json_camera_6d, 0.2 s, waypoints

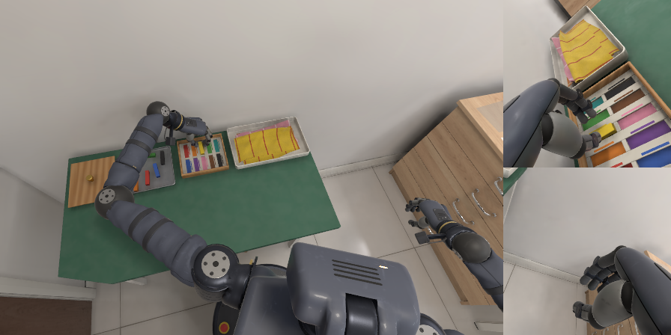R 524 158 859, -2 32 95, 6 -95 32, 25, tips 15 27 125, 21 67 125, 4 67 125, -12 67 121, -28 69 109. L -199 -93 1020, -3 47 88, -96 22 -15, 19, tips 16 -30 125, 24 -64 125, 6 -64 125, -9 -39 64, -22 -40 57. Base. Camera 924, 3 -47 -88
{"right": {"position": [0.524, 0.158, 0.859], "rotation": [-0.998, -0.062, -0.003, 0.057, -0.947, 0.317], "gripper": 0.025, "thumb": [0.015, 0.027, 0.125], "index": [0.021, 0.067, 0.125], "middle": [0.004, 0.067, 0.125], "ring": [-0.012, 0.067, 0.121], "little": [-0.028, 0.069, 0.109]}, "left": {"position": [-0.199, -0.093, 1.020], "rotation": [0.266, 0.852, -0.451, -0.964, 0.221, -0.150], "gripper": 0.019, "thumb": [0.016, -0.030, 0.125], "index": [0.024, -0.064, 0.125], "middle": [0.006, -0.064, 0.125], "ring": [-0.009, -0.039, 0.064], "little": [-0.022, -0.040, 0.057]}, "base": [0.000, 0.000, 0.000]}

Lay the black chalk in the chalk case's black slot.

{"right": {"position": [0.524, 0.158, 0.859], "rotation": [-0.998, -0.062, -0.003, 0.057, -0.947, 0.317], "gripper": 0.025, "thumb": [0.015, 0.026, 0.124], "index": [0.021, 0.067, 0.125], "middle": [0.004, 0.067, 0.125], "ring": [-0.012, 0.067, 0.121], "little": [-0.028, 0.069, 0.109]}, "left": {"position": [-0.199, -0.097, 1.012], "rotation": [0.266, 0.851, -0.453, -0.963, 0.221, -0.151], "gripper": 0.019, "thumb": [0.016, -0.030, 0.125], "index": [0.024, -0.064, 0.125], "middle": [0.006, -0.063, 0.125], "ring": [-0.010, -0.040, 0.066], "little": [-0.021, -0.039, 0.059]}, "base": [0.000, 0.000, 0.000]}
